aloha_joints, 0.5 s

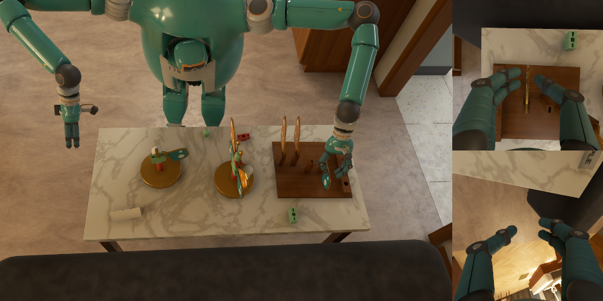R joints 90 94 -95 129 63 -61 43, 429 -358 153, 41 -12 -91, 85 40 33, 35, tips 0 -26 145, 12 26 147, -12 25 147. L joints 78 104 -95 102 88 -36 115, 456 534 130, 44 5 -90, 9 -100 -1, 22, tips 0 20 145, 12 -19 146, -12 -19 146. Torso joints 480. Base. Camera 1024 142 1193, -50 2 -86, -7 100 6
[1.358, 1.807, -1.657, 1.783, 1.540, -0.634, 2.014, 0.17, 0.000, 0.020, 0.145, 0.012, -0.019, 0.146, -0.012, -0.019, 0.146, 1.566, 1.639, -1.660, 2.257, 1.094, -1.059, 0.755, 0.27, 0.000, -0.026, 0.145, 0.012, 0.026, 0.147, -0.012, 0.025, 0.147, 0.480, 0.000, 0.000, 0.000]

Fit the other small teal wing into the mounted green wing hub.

[1.347, 1.798, -1.660, 1.781, 1.526, -0.621, 2.025, 0.17, 0.000, 0.020, 0.145, 0.012, -0.019, 0.146, -0.012, -0.018, 0.146, 1.565, 1.638, -1.661, 2.255, 1.095, -1.058, 0.754, 0.28, 0.000, -0.026, 0.145, 0.012, 0.026, 0.147, -0.012, 0.026, 0.147, 0.480, 0.000, 0.000, 0.000]
